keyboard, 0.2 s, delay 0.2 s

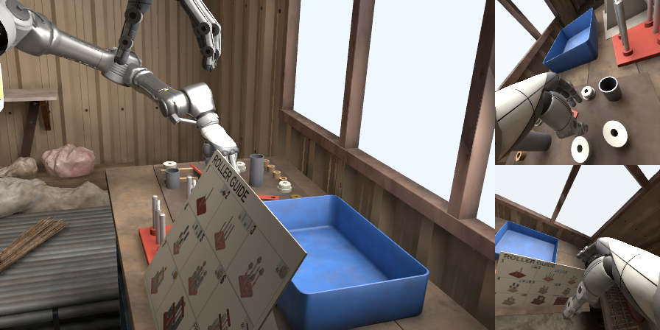R -110 99 718, 0 100 0, 100 0 -8, 104, tips 9 -10 133, 25 112 135, 7 113 135, -11 113 131. L -61 506 1305, 0 100 0, -73 0 68, 44, tips 14 -20 134, 25 -81 135, 7 -81 135, -11 -43 71. Base. Camera 569, 1 33 94, 100 -4 0

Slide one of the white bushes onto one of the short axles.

L> d3 r14 s7 q1
